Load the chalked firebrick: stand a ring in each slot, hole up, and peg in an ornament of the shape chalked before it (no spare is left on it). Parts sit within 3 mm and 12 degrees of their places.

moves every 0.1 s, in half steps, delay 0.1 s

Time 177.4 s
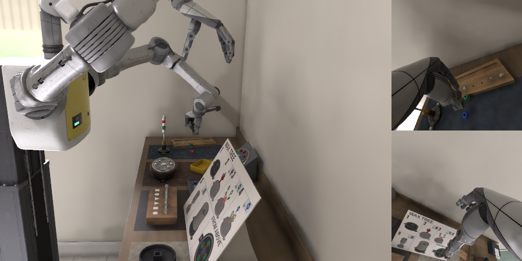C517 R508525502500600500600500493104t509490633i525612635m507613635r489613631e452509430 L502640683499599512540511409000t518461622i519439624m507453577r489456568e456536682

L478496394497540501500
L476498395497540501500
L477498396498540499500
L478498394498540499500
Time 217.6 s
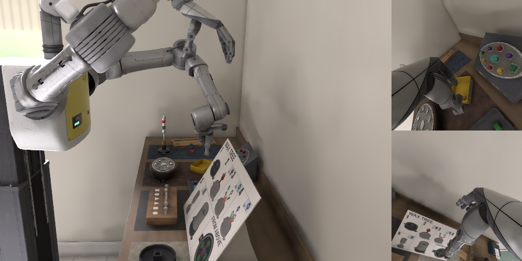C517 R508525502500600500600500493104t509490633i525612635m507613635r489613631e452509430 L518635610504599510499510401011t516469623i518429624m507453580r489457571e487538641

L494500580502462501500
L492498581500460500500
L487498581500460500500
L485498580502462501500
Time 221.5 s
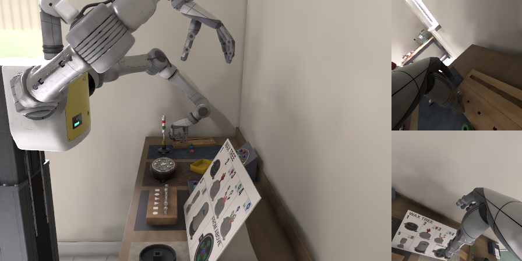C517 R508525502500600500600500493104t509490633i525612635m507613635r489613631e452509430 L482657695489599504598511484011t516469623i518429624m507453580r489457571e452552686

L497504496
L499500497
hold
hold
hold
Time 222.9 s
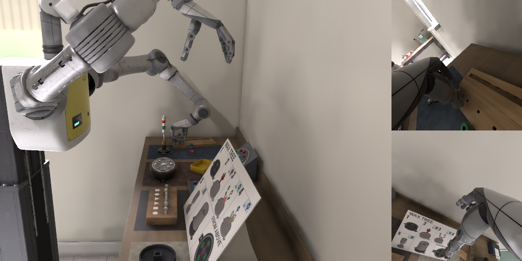C517 R508525502500600500600500493104t509490633i525612635m507613635r489613631e452509430 L482657695489599504598511484000t518459623i519437625m507453580r489457571e452552686

Lm500500497
Lr500499497
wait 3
L498496499
hold
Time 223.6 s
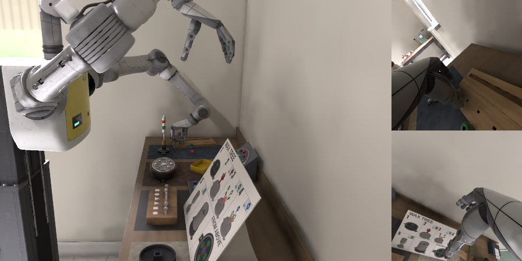C517 R508525502500600500600500493104t509490633i525612635m507613635r489613631e452509430 L482657695489599504598511484000t518460623i519438625m507453577r489456568e452552686

L498494499m500500499
hold
L497492496
L497486496
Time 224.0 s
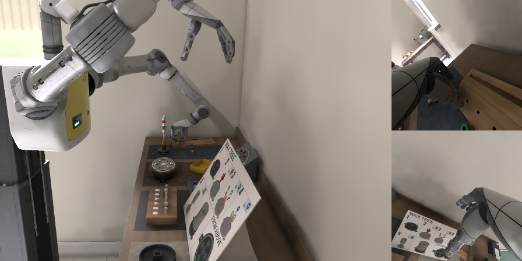C517 R508525502500600500600500493104t509490633i525612635m507613635r489613631e452509430 L482657695489599504598511484000t518460623i519438625m507453576r489456568e452552686

L499476497
L502464496
L506454489500504500500
L518446473500512500500
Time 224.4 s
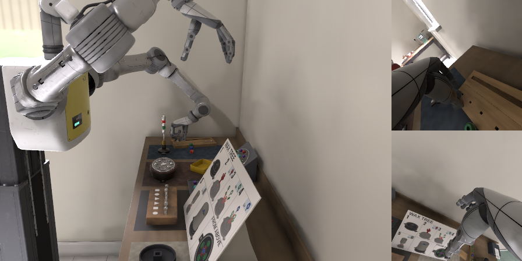C517 R508525502500600500600500493104t509490633i525612635m507613635r489613631e452509430 L483652695489599504598511484000t518460623i519438625m507453576r489456568e450548687

L533444458502520501500
L547452441502528501500
L555464429500534500500
L556476423500538500500
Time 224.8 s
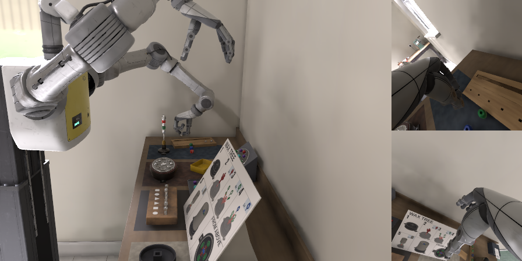C517 R508525502500600500600500493104t509490633i525612635m507613635r489613631e452509430 L491642686490599506594511468000t518460623i519438625m507453576r489456568e455543683

L551484423500538500500
L547492423500540500500
L545494422501540498500e553496451
L542496423501538498500e552496448
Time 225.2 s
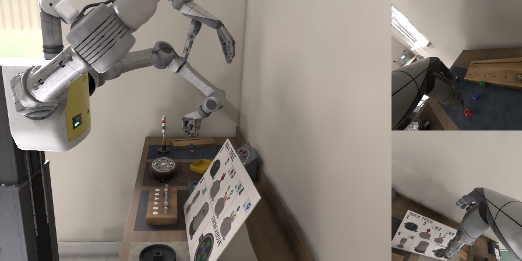C517 R508525502500600500600500493104t509490633i525612635m507613635r489613631e452509430 L501639670492599508582511444000t518460623i519438625m507453576r489456568e465542675

L539498421500538500500
L533498423500540500500
L531498424501540498500
L526498423501538498500
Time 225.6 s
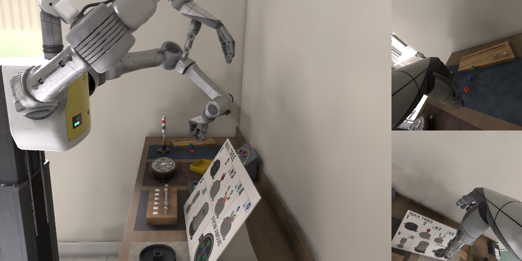C517 R508525502500600500600500493104t509490633i525612635m507613635r489613631e452509430 L510639655495599510563511423000t518460623i519438625m507453576r489456568e474541665

L524498424500538500500
L519498424498538499500
L516498425498538499500
L512498425500538500500
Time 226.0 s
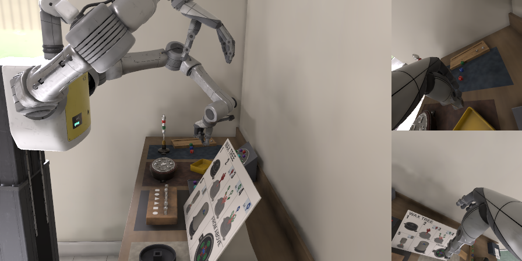C517 R508525502500600500600500493104t509490633i525612635m507613635r489613631e452509430 L515639639498599511540511409000t518460623i519438625m507453576r489456568e480541656

L510498424500540500500
L506498424500540500500e527494449
L502498427498538499500e523494451
L498498427499538497500e521492450
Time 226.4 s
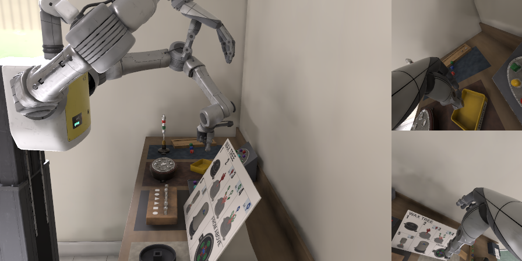C517 R508525502500600500600500493104t509490633i525612635m507613635r489613631e452508430 L518639624501599512513511401000t518460623i519438625m507453576r489456568e485539646

L495498427499538497500
L491498426500540500500
L489498426500540500500
L484498426500538500500
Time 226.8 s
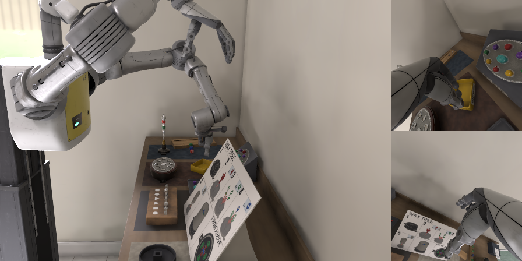C517 R508525502500600500600500493104t509490633i525612635m507613635r489613631e452509430 L517639608504599511485511402000t518460623i519438625m507453576r489456568e488538637

L481498427498538499500
L477498427498540499500
L472500429500540500500
L470498428500538500500
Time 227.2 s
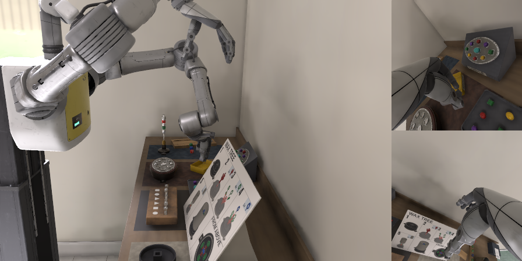C517 R508525502500600500600500493104t509490633i525612635m507613635r489613631e452509430 L513639593508599509459511410000t518460623i519438625m507453576r489456568e491537627

L467498429498538499500
L464498430497538501500
L460500430499538502500
L456498430500540500500
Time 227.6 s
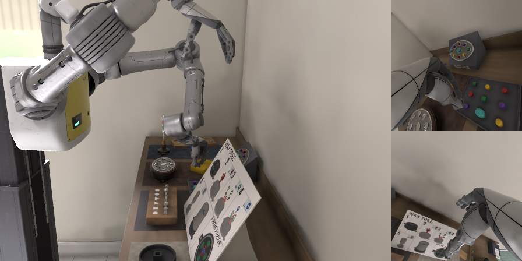C517 R508525502500600500600500493104t509490633i525612635m507613635r489613631e452509430 L507639578509599506436511424000t518460623i519438625m507453576r489456568e493536617

L452498428498540499500
L449498429498538499500
L446500431500538500500
L443500432500538500500
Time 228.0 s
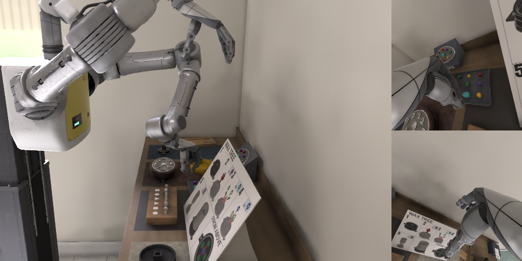C517 R508525502500600500600500493104t509490633i525612635m507613635r489613631e452509430 L497639563511599503417511445000t518460623i519438625m507453576r489456568e493536604

L439502430497538501500
L439506435497536501500
L444508444498534499500
L450510454500528500500
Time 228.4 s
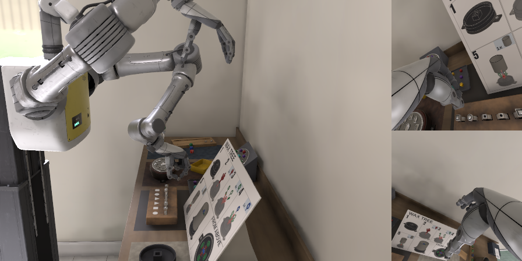C517 R508525501500600500600500493104t509490633i525612635m507613635r489613631e452509430 L486640549511599500406511468000t518460623i519438625m507453576r489456568e492538590

L457514462500522500500
L473518475499514502500
L484520487499508502500
L493514496
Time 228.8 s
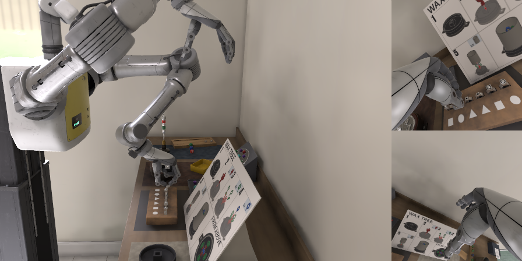C517 R508525501500600500600500493104t509490633i525612635m507613635r489613631e452509430 L478644541511599499402511482000t518460623i519438625m507453576r489456568e491542583

hold
hold
hold
hold
L498498504
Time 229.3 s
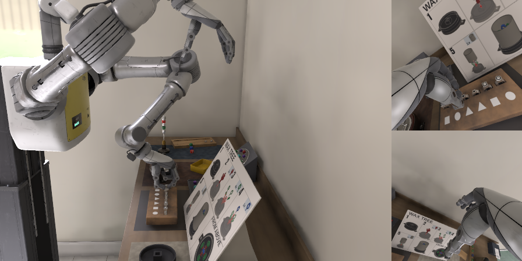C517 R508525501500600500600500493104t509490633i525612635m507613635r489613631e452509430 L478645541511599499402510483000t518460623i519438625m507453576r489456568e491542583

L499500506
hold
hold
hold
L499508502498498499500
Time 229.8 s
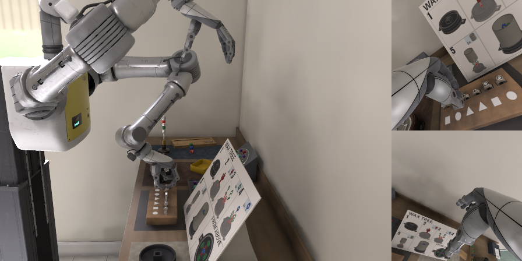C517 R508525501500600500600500493104t509490633i525612635m507613635r489613631e452509430 L478645541511599499402510482000t518460623i519438625m507453576r489456568e491543583

L499518502
L498520504499498497500
L499512502
L499508502
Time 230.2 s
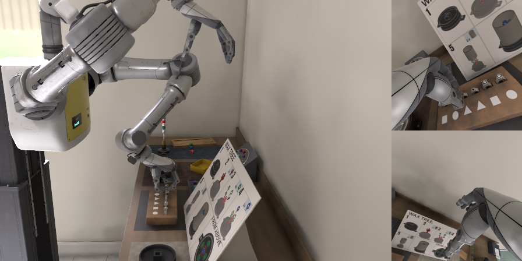C517 R508525501500600500600500493104t509490633i525612635m507613635r489613631e452509430 L478649541512599498402511481000t518460623i519438625m507453576r489456568e491546582

L499506502
L496504503
L496504503
hold
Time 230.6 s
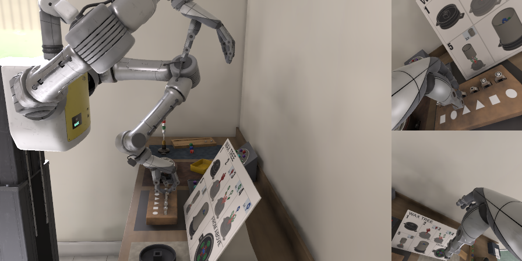C517 R508525501500600500600500493104t509490633i525612635m507613635r489613631e452509430 L478650541512599498402512481000t518460623i519438625m507453576r489456568e491547582

L499502502
hold
hold
hold
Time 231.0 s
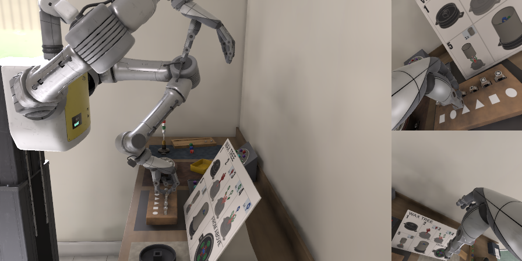C517 R508525501500600500600500493104t509490633i525612635m507613635r489613631e452509430 L478650541512599498402512481000t518460623i519438625m507453576r489456568e491547582

L499500502t500498499i500502499
Lt500500499i500501500
Lt500501500i500499500
L497496501
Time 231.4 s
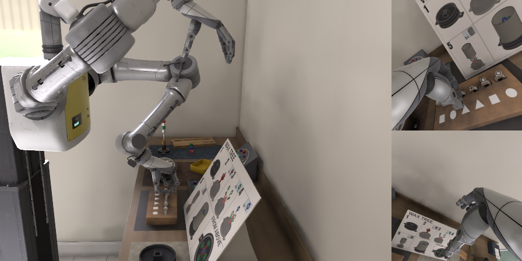C517 R508525501500600500600500493104t509490633i525612635m507613635r489613631e452509430 L478651541512599498402512481000t518460623i519438625m507453576r489456568e491548582

L497484501t500502501i500498500
L499472506t499503500i499497500m500500501r500500501
L502462522500496500500t499506499i499494499m500500502r500501502
L508456540500494500500t499507499i499493499m500500502r500501503
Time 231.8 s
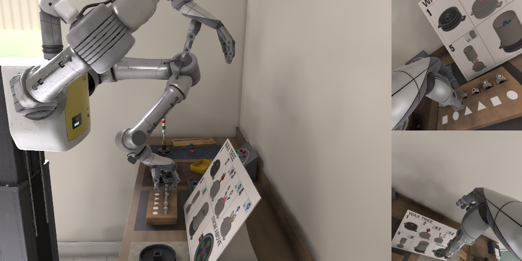C517 R508525501500600500600500493104t509490633i525612635m507613635r489613631e452509430 L478646543512599498403512480004t517464623i518434624m507453577r489456569e491543584

L517460567500492500500m500500502
L523472591500490500500i500498500m500500502
L524484605500488500500r500500501
L526490610502486501500e500472595
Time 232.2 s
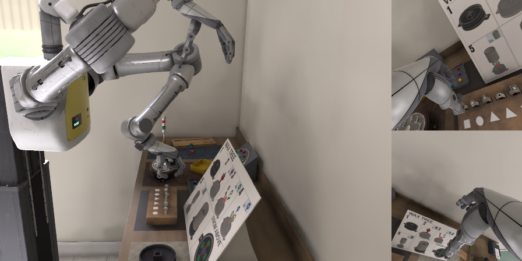C517 R508525502500600500600500493104t509490633i525612635m507613635r489613631e452509430 L483640559512599499404511474011t516469622i518429624m507453580r489457571e493536599

L526496610502486501500e496472595
L526498610503486499500
L527498609501486498500
L526498610500486500500
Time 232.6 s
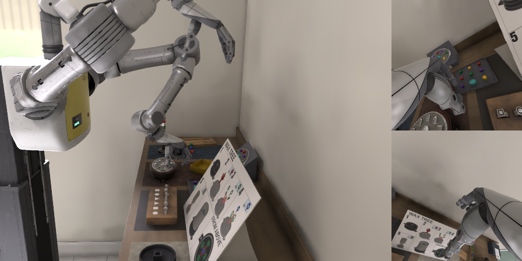C517 R508525501500600500600500493104t509490633i525612635m507613635r489613631e452509430 L489639582512599500407511465011t516469622i518429624m507453580r489457571e491530619

L526498610502486501500
L526498610503486499500
L527498609503486499500e462472591
L525498608503486499500e453484599
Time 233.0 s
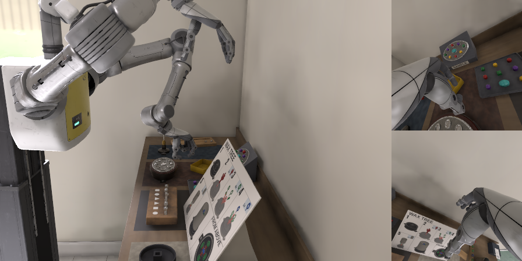C517 R508525502500600500600500493104t509490633i525612635m507613635r489613631e452509430 L495639604512599502411511456011t516469622i518429624m507453580r489457571e484525640

L525498608501486498500e435502629
L525498608500486500500e422512633
L528498611500486500500e414514622
L527498609503488499500e413516606
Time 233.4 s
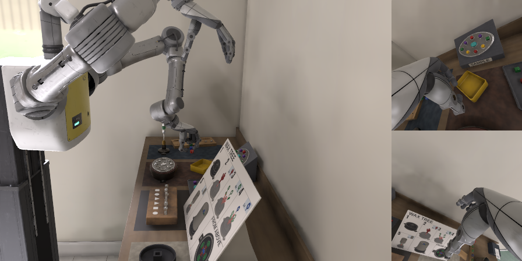C517 R508525502500600500600500493104t509490633i525612635m507613635r489613631e452509430 L500639627511599503416511447011t516469622i518429624m507453580r489457571e469526666

L527496609503488499500e416514587
L528496607501486498500e423506570
L526498606501486498500e428508560
L525498608501486498500
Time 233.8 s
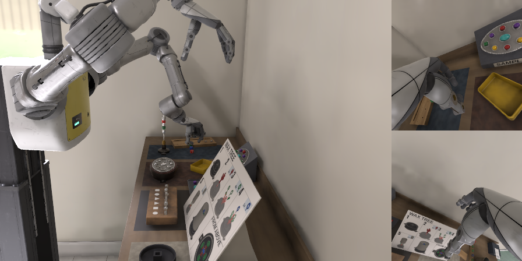C517 R508525502500600500600500493104t509490633i525612635m507613635r489613631e452509430 L506639649511599505421511440011t516469622i518429624m507453580r489457571e452528682

L527498609502486501500
L527496609502486501500
L526496606501488498500
L526498606501488498500e469514520
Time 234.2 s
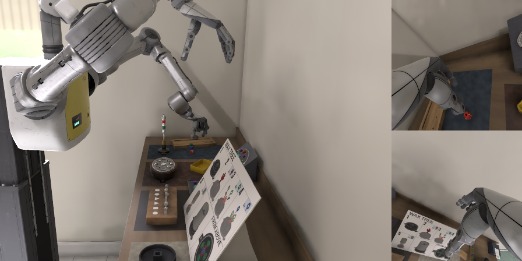C517 R508525502500600500600500493104t509490633i525612635m507613635r489613631e452509430 L512639672509599506427511433011t516469622i518429624m507453580r489457571e442528689

L526500606501486498500
L526504606501486498500
L526516601501486498500
L524532593502488501500
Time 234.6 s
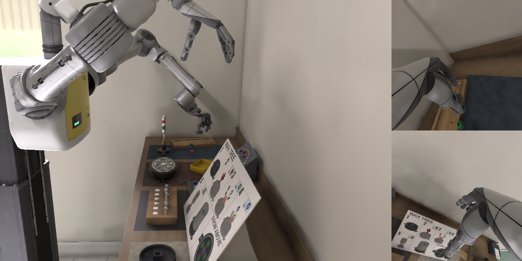C517 R508525502500600500600500493104t509490633i525612635m507613635r489613631e452509430 L518641694509599507434512426011t516469622i518429624m507453580r489457571e439531691

L518546570502492501500
L510552546503494499500
L503548520
L500536504
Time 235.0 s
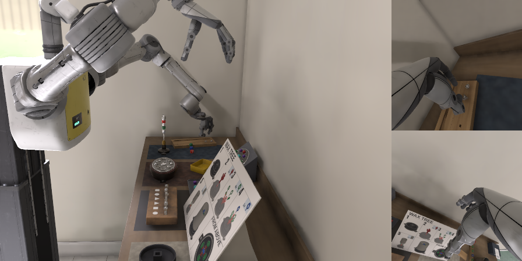C517 R508525502500600500600500493104t509490633i525612635m507613635r489613631e452509430 L520651706508599509437512423011t516469622i518429624m507453580r489457571e445537689

L499518497
hold
L496498498
L496498498
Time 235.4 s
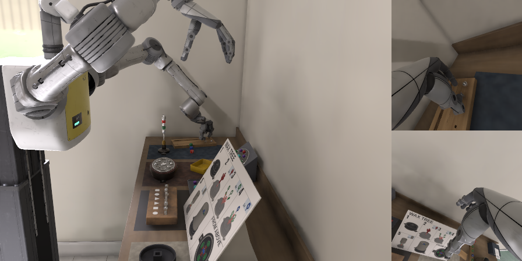C517 R508525502500600500600500493104t509490633i525612635m507613635r489613631e452509430 L521654706508599509437512423011t516469622i518429624m507453580r489457571e446539689

hold
hold
L497496496
L498496495
L498496495
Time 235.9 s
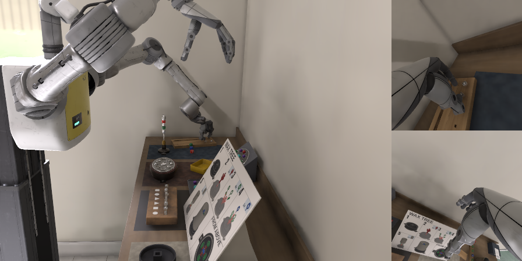C517 R508525502500600500600500493104t509490633i525612635m507613635r489613631e452509430 L521654705508599509437512423011t516469622i518429624m507453580r489457571e446539689

hold
hold
hold
L496502495498498499500
L496508495496498500500
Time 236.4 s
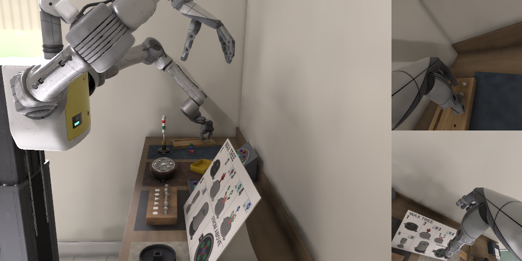C517 R508525502500600500600500493104t509490633i525612635m507613635r489613631e452509430 L520654705509599509438512423011t516469622i518429624m507453580r489457571e446539689

L496512495
L496510498e515508492
L496506498
L498502499
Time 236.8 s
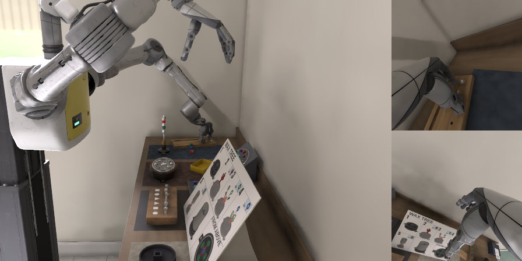C517 R508525502500600500600500493104t509490633i525612635m507613635r489613631e452509430 L520657705508599507438511422011t516469622i518429624m507453580r489457571e448540688

hold
L497500496
L497498496
hold
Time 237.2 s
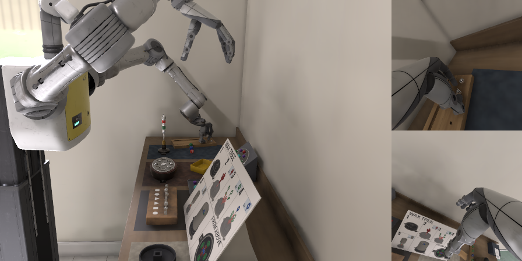C517 R508525502500600500600500493104t509490633i525612635m507613635r489613631e452509430 L520657705508599507438511422011t516469622i518429624m507453580r489457571e448541688

Lt500498500i500502500
Lt501495500i501505500
Li501505500
Lt501495500i501505500
Lt501495500i500505500
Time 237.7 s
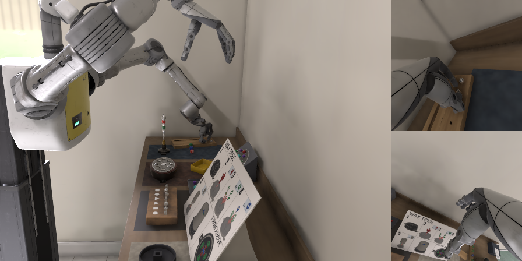C517 R508525502500600500600500493104t509490633i525612635m507613635r489613631e452509430 L520657705508599507438511422004t517465622i519434624m507453580r489457571e448541688

Lt501495500i500505500
Lt501495500i500505500
Lt500499500i500501499
Lt500498499i500502498m500500499r500500499
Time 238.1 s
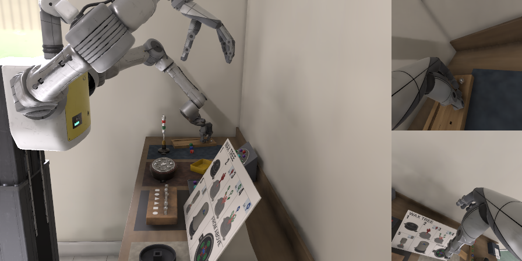C517 R508525502500600500600500493104t509490633i525612635m507613635r489613631e452509430 L520657705508599507438511422000t518460623i519438625m507453580r489457571e448541688

Lm500500498r500500498
Lm500500497r500500497
hold
hold
hold
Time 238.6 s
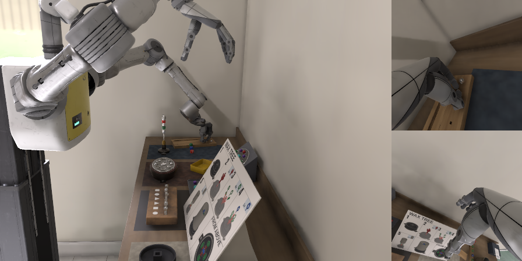C517 R508525502500600500600500493104t509490633i525612635m507613635r489613631e452509430 L520657705508599507438511422000t518461622i519438624m507453577r489457568e448541688

L498496499
hold
L498494499
hold
L496490498
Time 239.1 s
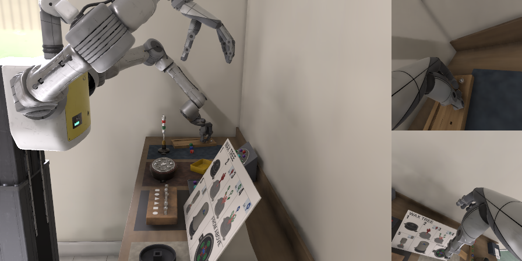C517 R508525502500600500600500493104t509490633i525612635m507613635r489613631e452509430 L520657705508599507438511422000t518460622i519438624m507453577r489457568e448540688

L496484498
L497478496
L498464495
L497452489
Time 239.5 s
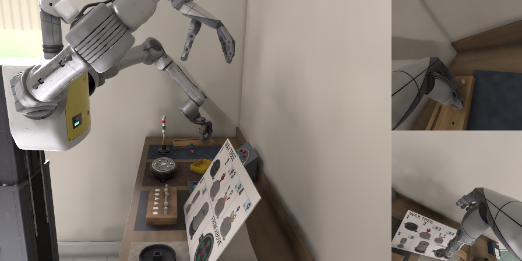C517 R508525502500600500600500493104t509490633i525612635m507613635r489613631e452509430 L520654704508599507438511422000t518460622i519438624m507453577r489457568e445538689

L491442473500504500500
L486438452500506500500
L481446425500508500500
L476460404500510500500e492478498
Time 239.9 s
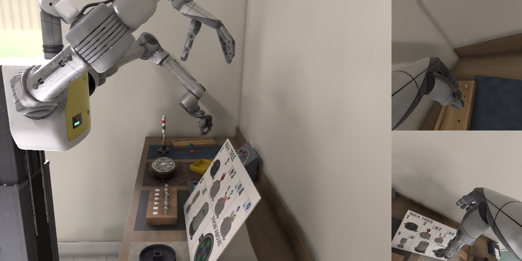C517 R508525502500600500600500493104t509490633i525612635m507613635r489613631e452509430 L518643698509599507436511424000t518460622i519438624m507453577r489457568e439532691

L472478393500512500500e509482491
L472490389500514500500e519494490
L471498386500514500500e531500484
L470498385499514502500
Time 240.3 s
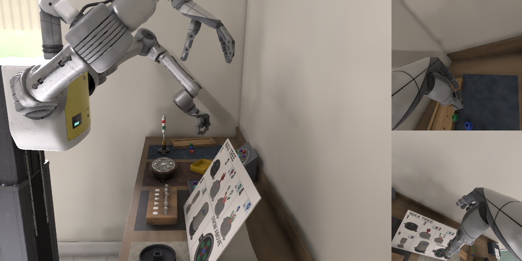C517 R508525502500600500600500493104t509490633i525612635m507613635r489613631e452509430 L513639676510599506429512430000t518460622i519438624m507453577r489457568e441529689

L470498385499514502500
L471498386500514500500
L471500386498512499500
L471498386498512499500e564510459
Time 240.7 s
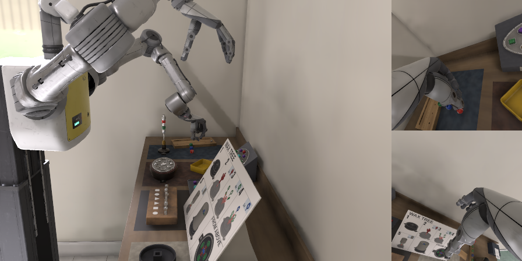C517 R508525502500600500600500493104t509490633i525612635m507613635r489613631e452509430 L508639653511599506423512437000t518460622i519438624m507453577r489457568e450531685

L469500387499514502500e571510451
L470498388499514502500e572516443
L470498388500514500500e575518438
L470500388500514500500e576526427
